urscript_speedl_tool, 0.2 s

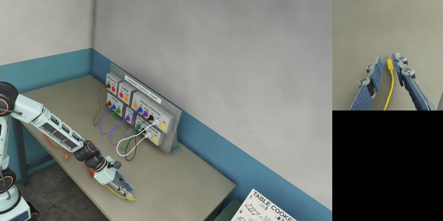R 35 1013 789, 71 71 -3, -3 -1 -100, 26. Base. Camera 1072, 12 57 81, 98 -20 0

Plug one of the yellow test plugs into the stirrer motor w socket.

speedl(in_tool([-0.055, -0.007, 0.070, -0.13, -0.02, 0.11]), a=5)
rq_move(206)
set_base([0.000, 0.000, 0.00])
